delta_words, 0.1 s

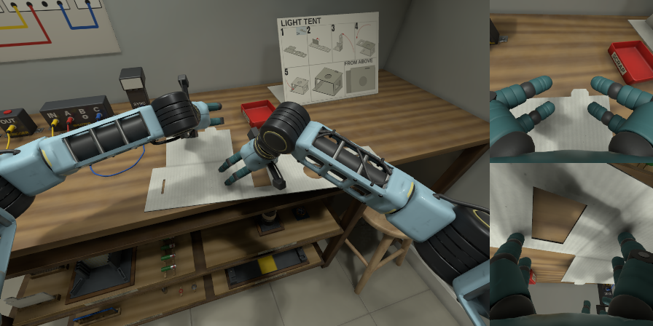R 8 402 412, -27 85 45, -86 0 -51, 112, tips 19 -66 131, 19 66 131, -19 66 131, -19 -66 131. L -126 334 537, 0 54 84, 99 -12 7, 41, tips 19 28 113, 19 -28 113, -19 -28 113, -19 28 113. Base. Head 13 43. Camera 427, 0 69 72, 100 0 0

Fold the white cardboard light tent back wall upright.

R down 4 away 1 tipaway 0 close 10t501502501i500497501m500500500r500500500 L left 23 down 6 near 3 tipnear 8 cw 5 tipright 7 open 1t500500500i500500500m500500500r500500500 B500500500
